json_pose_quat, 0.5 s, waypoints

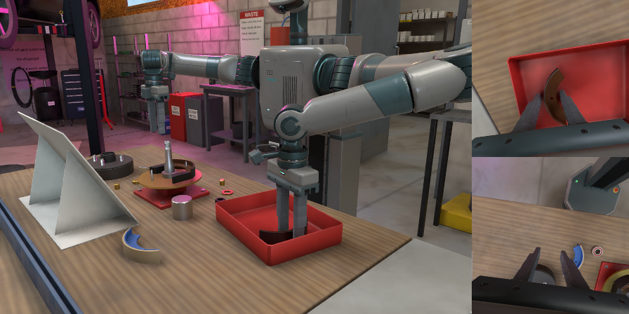R 431 -359 137, 0 0 -100, -6 100 0, 50. L 477 400 21, 0 0 -100, -16 -99 0, 47. Camera 1043 963 437, -57 -77 -28, -80 60 -2
{"right": {"position": [0.431, -0.359, 0.137], "rotation": [0.002, -0.028, 1.000, 0.000], "gripper": 0.050}, "left": {"position": [0.477, 0.400, 0.021], "rotation": [0.000, -0.997, 0.079, 0.001], "gripper": 0.047}}

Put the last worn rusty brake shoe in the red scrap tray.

{"right": {"position": [0.431, -0.359, 0.138], "rotation": [0.001, -0.029, 1.000, -0.001]}, "left": {"position": [0.476, 0.400, 0.039], "rotation": [-0.002, -0.997, 0.079, -0.002]}}
